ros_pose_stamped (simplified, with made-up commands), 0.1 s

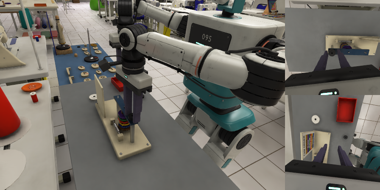R 403 -185 188, 0 1 -100, -100 1 0, 47. L 484 71 150, 1 0 -100, 17 -99 0, 39. Base. Camera 673 502 532, -39 -75 -54, -90 44 4
right_pose: {position: {x: 0.4032, y: -0.1848, z: 0.1879}, orientation: {x: -0.704, y: 0.711, z: 0.003, w: 0.002}}
right_gripper: {position: 0.0467}
left_pose: {position: {x: 0.4842, y: 0.0713, z: 0.1500}, orientation: {x: -0.996, y: -0.084, z: -0.003, w: 0.000}}
left_gripper: {position: 0.0395}
base: {forward: 0.0000, left: 0.0000, turn_left: 0.000}

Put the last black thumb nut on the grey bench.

right_pose: {position: {x: 0.4032, y: -0.1848, z: 0.1880}, orientation: {x: -0.704, y: 0.711, z: 0.003, w: 0.002}}
left_pose: {position: {x: 0.4841, y: 0.0713, z: 0.1496}, orientation: {x: -0.988, y: 0.155, z: -0.003, w: 0.004}}
